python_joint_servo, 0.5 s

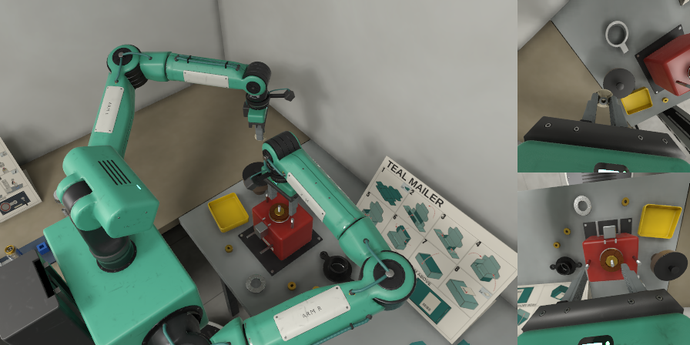R joints 100 19 -82 106 -78 98 -97, 485 5 210, 0 -1 -100, -9 100 -1, 66. L joints 120 45 -112 99 110 -87 5, 593 252 221, 0 0 -100, -70 -71 0, 22. Torso joints 589. Base. Camera 62 -536 1142, 36 55 -76, 80 -59 -5
right.servo_j([1.741, 0.329, -1.440, 1.845, -1.367, 1.712, -1.692])
right.gripper.move(0.066)
left.servo_j([2.095, 0.781, -1.949, 1.719, 1.927, -1.519, 0.080])
left.gripper.move(0.022)
torso.move(0.589)
base.move(0.000, 0.000, 0.000)

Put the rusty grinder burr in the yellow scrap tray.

right.servo_j([1.699, 0.284, -1.481, 1.825, -1.425, 1.663, -1.593])
left.servo_j([2.090, 0.792, -1.949, 1.702, 1.916, -1.527, 0.056])
left.gripper.move(0.017)
